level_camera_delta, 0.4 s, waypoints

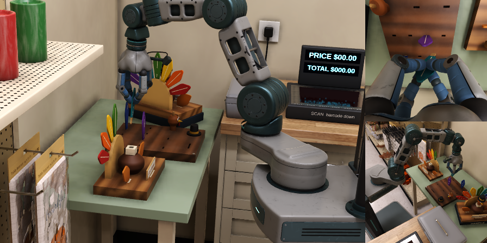R -129 558 1798, -4 100 7, -82 0 -57, 5, tips 0 -12 156, 13 0 156, 0 12 157, -12 0 157. Camera 721, 1 33 94, 100 -4 0

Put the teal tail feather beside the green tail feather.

R478460355483500500495t500512492i480500488m500479486r521500486
